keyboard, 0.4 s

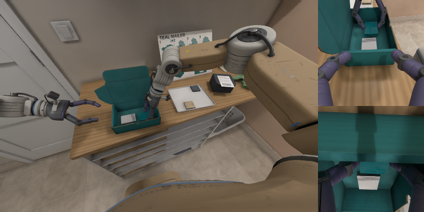R -68 454 336, -36 93 -9, 25 0 -97, 45, tips 0 -25 146, 0 36 146. L -273 364 279, 88 42 22, 24 0 -97, 62, tips 0 40 146, 0 -39 147. Base. Camera 480, 0 76 65, 100 0 0

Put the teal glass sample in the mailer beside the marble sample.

R> f7 x14 thumb 0 -9 3 index 0 13 3 L> x1
